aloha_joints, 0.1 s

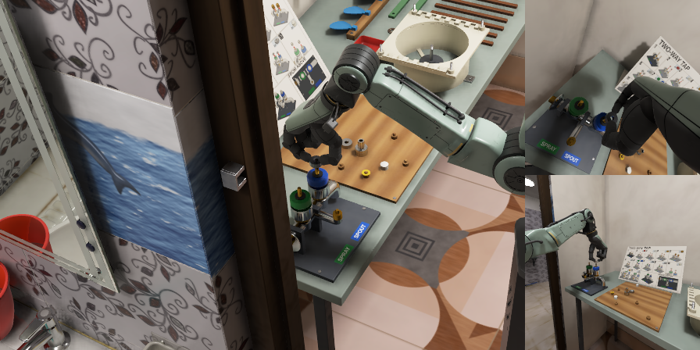R joints -78 9 114 -6 -95 9, 188 489 158, -6 -14 -99, 40 90 -15, 10, tips 22 35 128, 24 74 131, 8 53 80, -13 50 71. Torso joints 789. Camera -1084 283 1347, 71 18 -68, 15 -98 -10
[-1.353, 0.163, 1.981, -0.098, -1.656, 0.163, 0.08, 0.022, 0.035, 0.128, 0.024, 0.074, 0.131, 0.008, 0.053, 0.080, -0.013, 0.050, 0.071, 0.789]

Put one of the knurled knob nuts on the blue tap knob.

[-1.351, 0.158, 1.981, -0.095, -1.650, 0.163, 0.06, 0.022, 0.036, 0.127, 0.024, 0.072, 0.130, 0.008, 0.053, 0.081, -0.013, 0.050, 0.072, 0.789]
